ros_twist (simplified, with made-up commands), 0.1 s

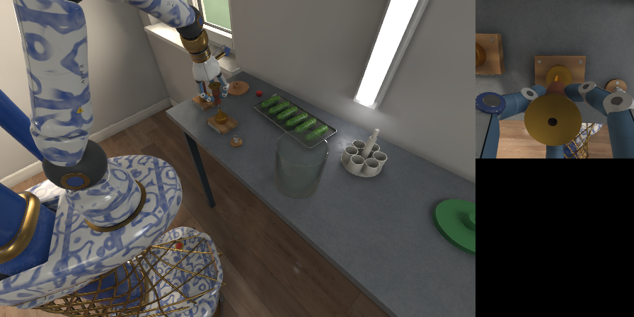R 438 259 137, 17 12 -98, -18 -97 -15, 21, tips 0 -19 146, 18 10 145, -14 8 146. Base. Camera 293 -421 572, 18 64 -75, 93 -37 -9

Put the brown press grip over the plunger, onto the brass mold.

twist: {linear: {x: 0.001, y: -0.004, z: -0.079}, angular: {x: 0.00, y: 0.00, z: 0.00}}
gripper: {position: 0.006}
thumb: {thumb_x: 0.000, thumb_y: 0.000, thumb_z: 0.000}
index: {index_x: 0.000, index_y: 0.000, index_z: 0.000}
middle: {middle_x: 0.000, middle_y: 0.000, middle_z: 0.000}
cmd_vel: {linear: {x: 0.000, y: 0.000}, angular: {z: 0.00}}
